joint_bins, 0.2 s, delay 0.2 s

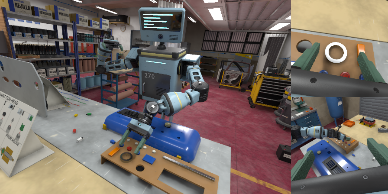R joints 58 61 4 135 -78 71 10, 345 -220 451, 57 77 -29, 81 -58 5, 110. L joints 84 30 -92 70 36 -40 -118, 708 202 50, 77 -7 -63, -9 -100 1, 79. Torso joints 508. Base. Camera 1153 510 479, -83 -46 -33, -50 86 8

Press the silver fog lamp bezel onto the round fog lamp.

128 128 128 128 128 128 128 255 127 128 128 128 125 128 129 191 128 128 128 128
